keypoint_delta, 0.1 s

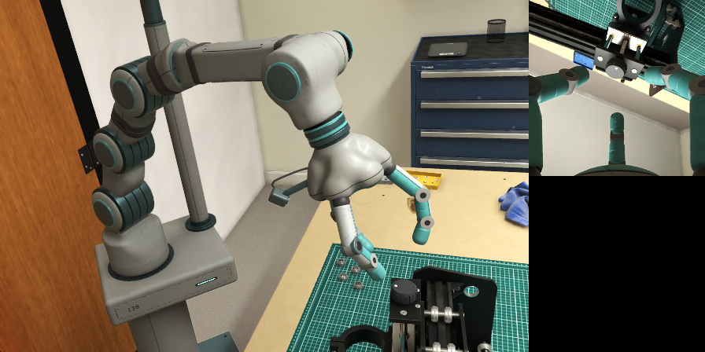R 116 449 597, 34 92 -21, 46 3 89, 80, tips 0 -50 179, 43 25 178, -43 25 178. Camera 858, -6 46 89, 99 14 0

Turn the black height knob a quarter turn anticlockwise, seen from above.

R480481523505485478514496483t500500500i500500500m500500500
